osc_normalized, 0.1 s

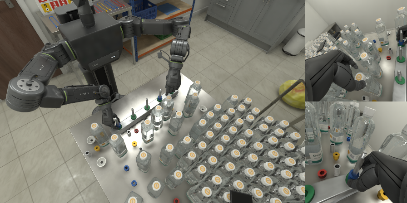R 446 -143 76, 28 29 -91, 71 -71 0, 12, tips 14 22 104, 13 55 105, 6 38 53, -9 35 47, -18 35 42. L 524 121 249, -10 -10 -99, -75 67 0, 21, tips 13 -16 105, 13 -63 106, 5 -36 62, -8 -34 55, -18 -33 50. Base. Camera 831 -242 823, -43 38 -82, 64 77 3

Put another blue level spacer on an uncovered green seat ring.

[0.004, -0.003, 0.080, 0.000, 0.000, 0.000, 0.65, -0.002, -0.011, -0.001, 0.003, 0.008, 0.000, 0.000, 0.000, 0.000, 0.000, 0.000, 0.000, 0.000, 0.000, 0.000, 0.000, 0.000, 0.000, 0.000, 0.000, 0.000, 0.47, 0.000, 0.000, 0.000, 0.000, 0.000, 0.000, 0.000, 0.000, 0.000, 0.000, 0.000, 0.000, 0.000, 0.000, 0.000, 0.000, 0.000, 0.000]
